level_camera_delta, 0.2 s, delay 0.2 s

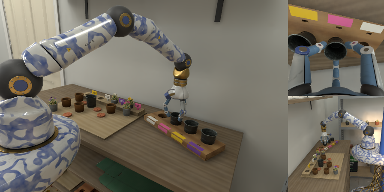R 173 366 793, 0 100 -1, -28 1 96, 55, tips 0 -36 146, 29 17 147, -31 18 147. Base. Camera 435, 2 33 94, 100 -5 0

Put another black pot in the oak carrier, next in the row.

R500502500500500500509t500494500i505503500m496503500 B500500500
